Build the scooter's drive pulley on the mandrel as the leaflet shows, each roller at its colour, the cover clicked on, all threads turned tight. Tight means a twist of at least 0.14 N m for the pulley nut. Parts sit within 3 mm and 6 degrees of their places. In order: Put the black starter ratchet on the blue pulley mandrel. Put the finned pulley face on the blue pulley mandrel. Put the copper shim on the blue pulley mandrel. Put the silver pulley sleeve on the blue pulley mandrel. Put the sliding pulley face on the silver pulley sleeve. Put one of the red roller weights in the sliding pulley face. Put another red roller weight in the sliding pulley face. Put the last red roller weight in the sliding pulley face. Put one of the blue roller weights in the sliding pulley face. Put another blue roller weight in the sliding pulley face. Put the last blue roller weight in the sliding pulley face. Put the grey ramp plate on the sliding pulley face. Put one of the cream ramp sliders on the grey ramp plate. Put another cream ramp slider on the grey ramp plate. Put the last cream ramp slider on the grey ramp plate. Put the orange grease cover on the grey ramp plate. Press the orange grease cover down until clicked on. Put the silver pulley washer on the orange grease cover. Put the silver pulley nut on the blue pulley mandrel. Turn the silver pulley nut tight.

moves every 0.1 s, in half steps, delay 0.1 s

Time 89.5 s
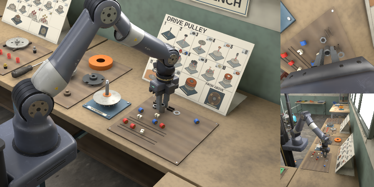C533 R530746602500600500579500562023e471633572

hold
R498492501
R498478501
R493448502
R485420502
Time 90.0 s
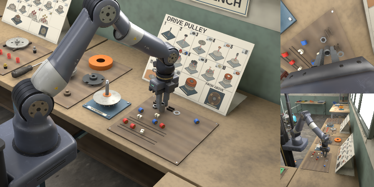C533 R529742603500600500579500562023e469631571

R461396505
R435388510
R406400516
R382424520
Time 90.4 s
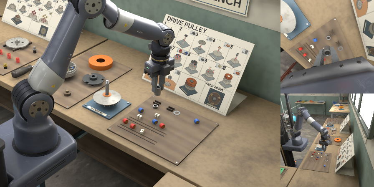C533 R519720604501600500579499562023e452620565

R369456520
R367482521
R373496521
R386500519
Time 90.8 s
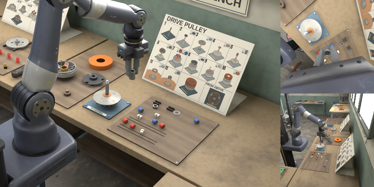C533 R495712608501600500579499562023e437614560

R414502515
R443502510
R469502506
R487504502
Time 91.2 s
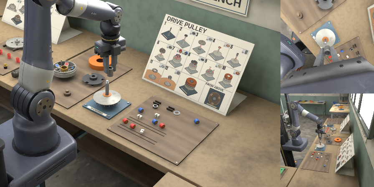C533 R477712611500600500579499562023e428612555

R497512503
R498518501
R498516501
R498510499
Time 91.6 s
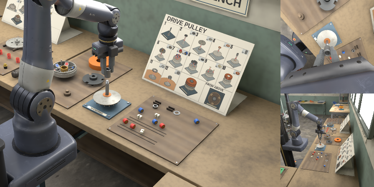C533 R475714611500600500579500562023e428612556

R498506499
R498504501
hold
hold
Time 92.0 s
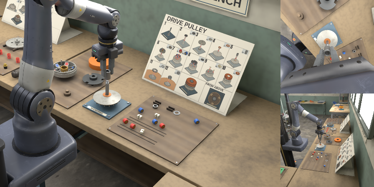C533 R475716611500600500579500562023e429612557

R500500500
hold
hold
hold
R498510501
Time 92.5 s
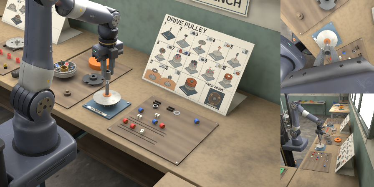C533 R475716611500600500579500562023e429612557

R497520503
R497522503498500499500
R498524501
R498532499498500499500
